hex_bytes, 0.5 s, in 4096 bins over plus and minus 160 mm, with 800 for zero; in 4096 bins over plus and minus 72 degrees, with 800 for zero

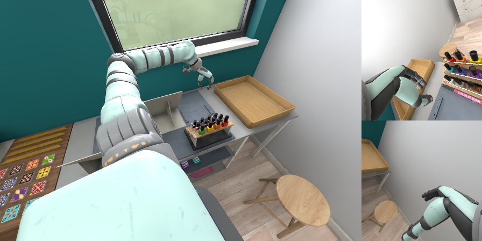R 507 115 -16, 0 100 0, 86 0 50, 81, tips 13 -10 103, 18 89 104, 3 90 105. L 109 392 561, 0 100 0, -100 0 9, 24, tips 13 -21 105, 17 -58 105, 3 -58 106. Base. Head 60 48. Camera 673, -4 76 64, 100 6 0

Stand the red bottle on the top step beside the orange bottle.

done
